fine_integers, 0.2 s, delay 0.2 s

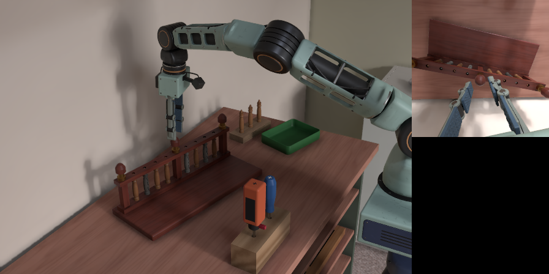R 690 13 201, 6 1 -100, -23 97 0, 40. Base. Camera -139 1143 938, 47 -74 -48, -85 -52 -4
68963,1271,20082,-3531,30601,117,4002,0,0,0

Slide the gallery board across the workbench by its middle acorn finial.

69240,1371,16657,-3524,30587,112,4002,-15,-15,0
